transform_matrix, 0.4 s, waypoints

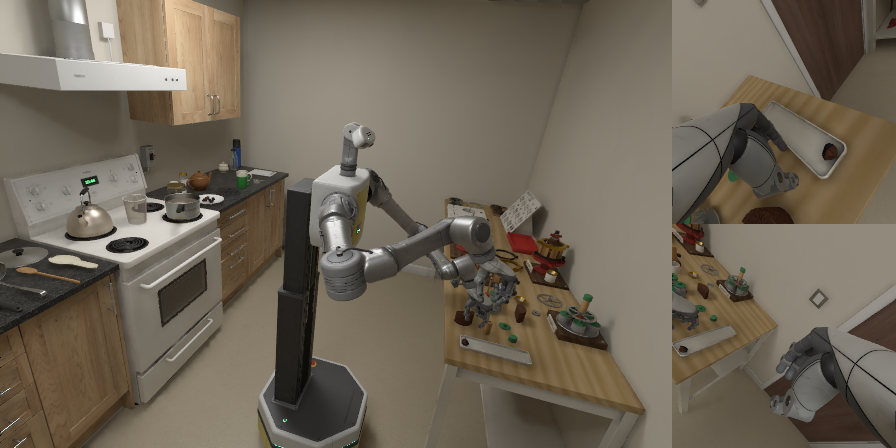R 588 -389 1243, 0 0 -100, 96 30 0, 33, tips 15 26 134, 25 75 135, 7 75 135, -11 43 71. L 642 -26 924, -7 5 -100, -93 36 8, 21, tips 14 -24 134, 16 -77 135, 6 -47 80, -11 -43 72. Base. Camera 360 -1341 1772, -22 90 -37, 96 28 9
right matrix: -0.296 0.955 -0.002 0.588 0.955 0.296 -0.001 -0.389 0.000 -0.002 -1.000 1.243; gripper: 0.033; thumb: 0.015 0.026 0.134; index: 0.025 0.075 0.135; middle: 0.007 0.075 0.135; ring: -0.011 0.043 0.071
left matrix: -0.366 -0.928 -0.071 0.642 -0.930 0.363 0.048 -0.026 -0.019 0.083 -0.996 0.924; gripper: 0.021; thumb: 0.014 -0.024 0.134; index: 0.016 -0.077 0.135; middle: 0.006 -0.047 0.080; ring: -0.011 -0.043 0.072
base: 0.000 0.000 0.000

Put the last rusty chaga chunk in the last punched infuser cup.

right thumb: 0.014 0.026 0.134
left matrix: -0.691 -0.712 -0.126 0.618 -0.723 0.681 0.115 -0.082 0.004 0.170 -0.985 0.895; gripper: 0.022; index: 0.016 -0.077 0.136
